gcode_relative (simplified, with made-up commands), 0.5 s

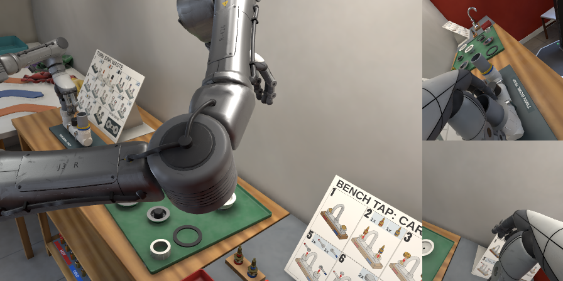R 668 -141 489, 0 0 -100, 100 0 0, 104, tips 9 -10 133, 25 112 135, 7 113 135, -11 113 131. L 405 746 110, 1 -1 -100, -32 95 -1, 50, tips 13 -16 134, 26 -83 136, 7 -82 136, -11 -47 60. Base. Camera 239 -785 843, 42 75 -51, 88 -46 5

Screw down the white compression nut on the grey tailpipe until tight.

T2 G91 G1 X0.4 Y-0.3 Z-0.3 A0.2 B0.2 C23.7 S58.2
T2 M100 (thumb) -1.2 6.3 0.1
T2 M100 (index) 0.3 -7.3 0.2
T2 M100 (middle) 0.1 -7.4 0.3
T2 M100 (ring) 0.0 0.3 1.4
